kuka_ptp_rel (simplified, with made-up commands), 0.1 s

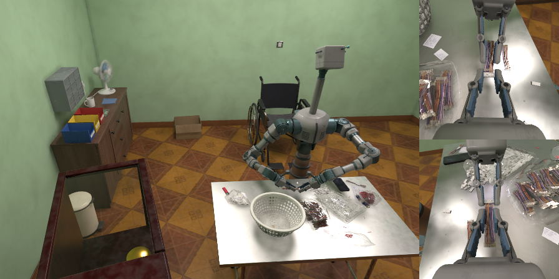R joints 5 40 -2 115 -85 76 -59, 407 -195 13, 16 85 -49, 98 -19 -1, 15. L joints 89 17 -108 97 -66 27 -41, 417 -149 12, -14 -74 -65, -98 18 1, 22. Torso joints 285. Base. Camera 1941 -831 1343, -86 2 -52, 3 100 0

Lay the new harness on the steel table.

R: GRIP(0.0)
L: PTP_REL {A1 0.03, A2 -0.50, A3 -0.09, A4 -0.25, A5 -0.13, A6 -0.17, A7 0.34}
L: GRIP(0.3)
